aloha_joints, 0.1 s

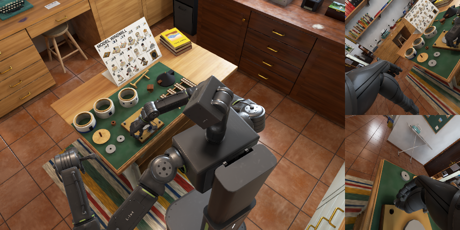R joints 70 4 -93 82 68 -46 5, 455 172 71, 1 0 -100, 24 97 1, 5, tips 13 30 104, 20 46 106, 5 47 105, -9 35 49, -18 34 45. L joints -64 62 92 127 89 -80 9, 320 468 303, 0 0 -100, -100 0 0, 81, tips 13 10 103, 18 -89 104, 3 -90 105, -11 -90 102, -24 -88 86. Torso joints 687. Base. Camera -295 353 1226, 53 -29 -80, -51 -86 -3
[-1.123, 1.078, 1.605, 2.218, 1.557, -1.402, 0.155, 1.00, 0.013, 0.010, 0.103, 0.018, -0.089, 0.104, 0.003, -0.090, 0.105, -0.011, -0.090, 0.102, -0.024, -0.088, 0.086, 1.230, 0.078, -1.623, 1.433, 1.184, -0.799, 0.080, 0.06, 0.013, 0.030, 0.104, 0.020, 0.046, 0.106, 0.005, 0.047, 0.105, -0.009, 0.035, 0.049, -0.018, 0.034, 0.045, 0.687, 0.000, 0.000, 0.000]

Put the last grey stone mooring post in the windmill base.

[-1.123, 1.076, 1.603, 2.217, 1.556, -1.401, 0.153, 1.00, 0.013, 0.010, 0.103, 0.018, -0.089, 0.104, 0.003, -0.090, 0.105, -0.011, -0.090, 0.102, -0.024, -0.088, 0.086, 1.215, 0.123, -1.626, 1.447, 1.198, -0.785, 0.042, 0.00, 0.013, 0.038, 0.102, 0.019, 0.043, 0.104, 0.005, 0.044, 0.104, -0.009, 0.036, 0.049, -0.018, 0.034, 0.045, 0.687, 0.000, 0.000, 0.000]
